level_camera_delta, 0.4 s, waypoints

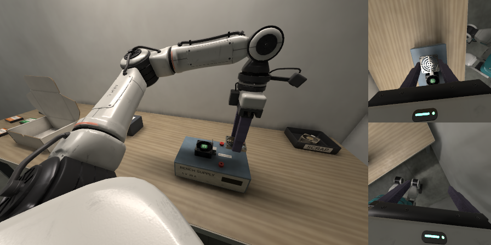R 448 94 -156, 0 100 0, 58 0 -81, 128. L 166 248 309, 0 100 0, -28 0 -96, 59. Base. Head 54 30. Camera 400, 0 50 86, 100 0 0

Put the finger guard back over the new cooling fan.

R500500500 L433496520500499500494 B500500500
